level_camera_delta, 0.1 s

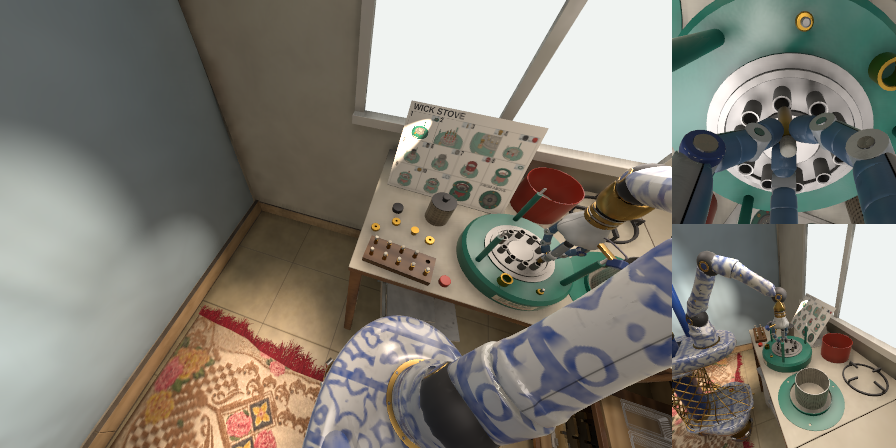R 554 575 315, 0 100 0, -93 0 37, 6, tips 0 -9 146, 11 7 146, -10 6 146. Base. Camera 1519, 0 81 58, 100 0 0

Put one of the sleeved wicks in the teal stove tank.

R502503499500500500494t500511494i486491491m513493492 B500500500
